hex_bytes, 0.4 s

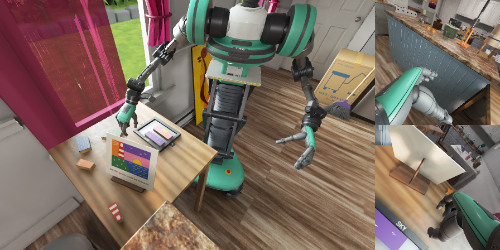R -260 636 600, -1 100 0, -48 -1 -87, 32, tips 15 14 124, 15 79 125, 7 43 74, -10 40 66, -21 39 59. L 422 564 424, -79 57 -21, -27 -2 96, 96, tips 15 12 123, 21 -106 124, 4 -106 125, -13 -107 122, -28 -104 102. Base. Camera 1532, 2 70 71, 100 -3 0

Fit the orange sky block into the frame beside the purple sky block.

5DCB956EC85EA7B681AA2800800800800800800800800800800800800800800800800800800800800800000800800800800800800800800800800800800800800800800800800
